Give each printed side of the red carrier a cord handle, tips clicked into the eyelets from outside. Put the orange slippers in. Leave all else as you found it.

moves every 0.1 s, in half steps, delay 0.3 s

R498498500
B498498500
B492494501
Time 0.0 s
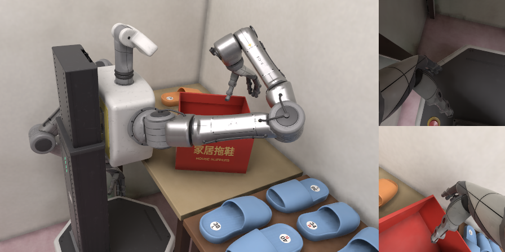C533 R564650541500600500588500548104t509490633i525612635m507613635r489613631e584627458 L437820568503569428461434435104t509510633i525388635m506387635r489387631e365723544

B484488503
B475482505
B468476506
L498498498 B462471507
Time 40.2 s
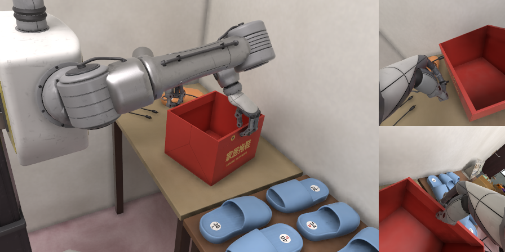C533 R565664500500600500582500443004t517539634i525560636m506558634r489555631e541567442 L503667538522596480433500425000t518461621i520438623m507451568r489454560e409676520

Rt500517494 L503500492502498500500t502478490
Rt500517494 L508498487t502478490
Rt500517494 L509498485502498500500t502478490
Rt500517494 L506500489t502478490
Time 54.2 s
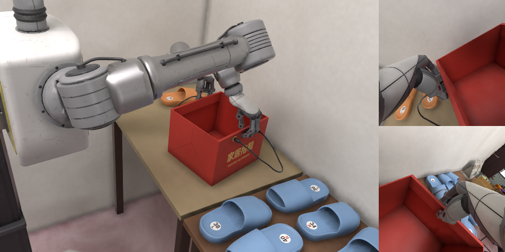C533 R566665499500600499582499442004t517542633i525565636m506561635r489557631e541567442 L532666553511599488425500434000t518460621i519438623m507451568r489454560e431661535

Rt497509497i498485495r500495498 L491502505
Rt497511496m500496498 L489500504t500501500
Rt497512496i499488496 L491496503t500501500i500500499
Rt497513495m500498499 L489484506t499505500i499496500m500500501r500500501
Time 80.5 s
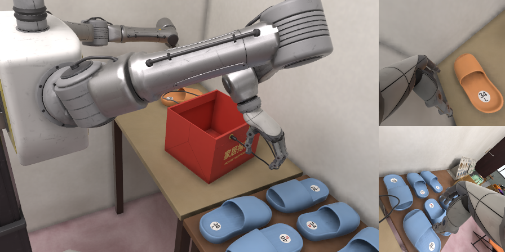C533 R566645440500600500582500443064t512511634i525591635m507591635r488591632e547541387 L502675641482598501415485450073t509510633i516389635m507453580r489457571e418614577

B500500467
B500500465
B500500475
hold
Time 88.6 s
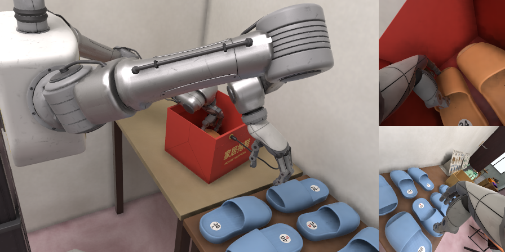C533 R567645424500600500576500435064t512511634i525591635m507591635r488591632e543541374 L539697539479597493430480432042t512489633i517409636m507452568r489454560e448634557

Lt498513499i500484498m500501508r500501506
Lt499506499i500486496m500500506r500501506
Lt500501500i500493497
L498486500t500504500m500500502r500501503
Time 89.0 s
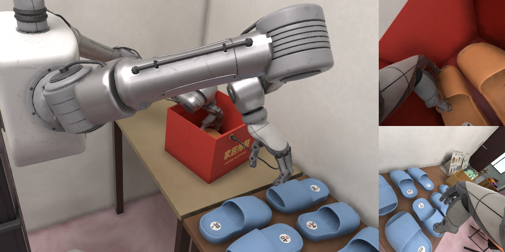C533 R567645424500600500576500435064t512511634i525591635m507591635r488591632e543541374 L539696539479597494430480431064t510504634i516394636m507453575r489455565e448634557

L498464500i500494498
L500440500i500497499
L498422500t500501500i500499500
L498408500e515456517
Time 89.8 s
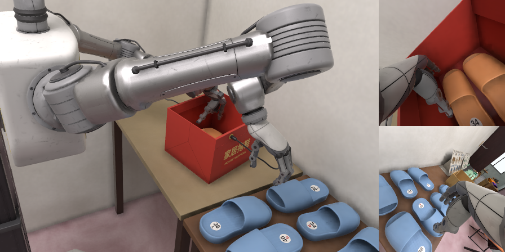C533 R567645424500600500576500435064t512511634i525591635m507591635r488591632e543541374 L539678539479598494430481431073t509510633i517388634m507453580r489457571e449627561

L487382506501500496500
L471388515499500494500
L453408529499502492500e461458538
L434424542499502492500e437446552
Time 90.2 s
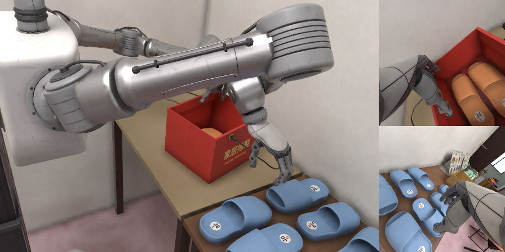C533 R567646424500600500576500435064t512511634i525591635m507591635r488591632e543541374 L539654540480598494430481431073t509510633i517388634m507453580r489457571e451616565

L421432550499500492500e413438559
L414436555497500491500e402446553
L410438556497500493500
L428450545499500496500
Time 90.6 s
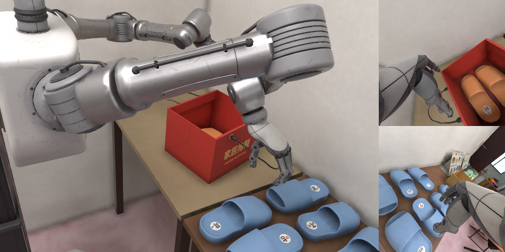C533 R567646424500600500576500435064t512511634i525591635m507591635r488591632e543541374 L529636547487599494428487432074t509510633i517388634m507453580r489457571e443606573

L464474520
hold
hold
hold
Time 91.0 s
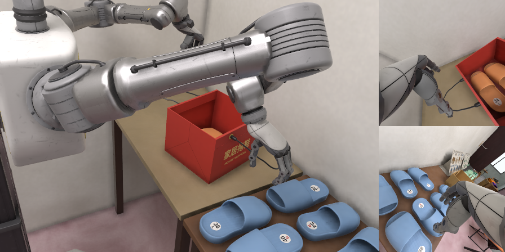C533 R566645425500600500576500435064t512511634i525591635m507591635r488591632e543542374 L513625557493600493427490432074t509510633i517388634m507453580r489457571e422597583

hold
hold
L496496499
hold
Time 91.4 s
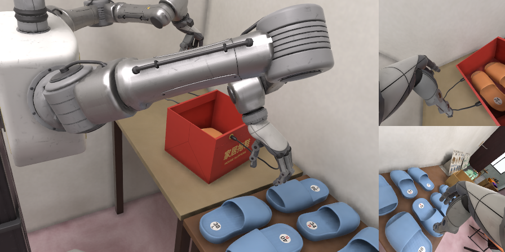C533 R567646425500600500576500435064t512511634i525591635m507591635r488591632e543542374 L513625557492599493427489432074t509510633i517388634m507453580r489457571e421596583

hold
hold
hold
hold
hold
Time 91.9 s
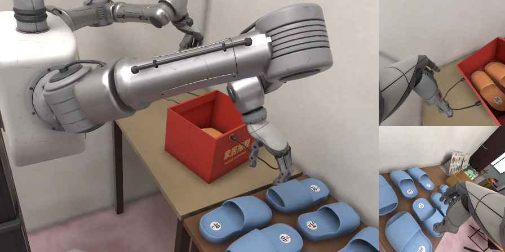C533 R567645425500600500576500435064t512511634i525591635m507591635r488591632e543542374 L513624557492599493427489432074t509510633i517388634m507453580r489457571e421596583

hold
hold
hold
hold
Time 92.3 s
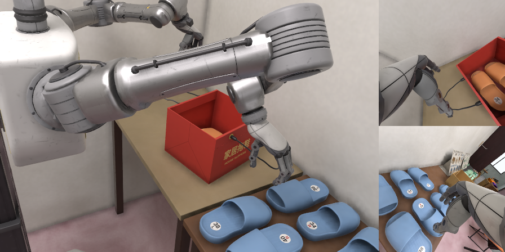C533 R567645425500600500576500435064t512511634i525591635m507591635r488591632e543542374 L513624557492599493427489432074t509510633i517388634m507453580r489457571e421596583

hold
hold
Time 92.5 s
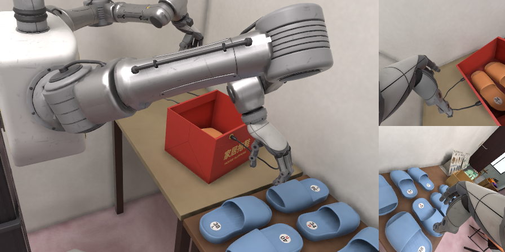C533 R567645425500600500576500435064t512511634i525591635m507591635r488591632e543542374 L513624557492599493427489432074t509510633i517388634m507453580r489457571e421596583

hold
hold
hold
hold
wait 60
done
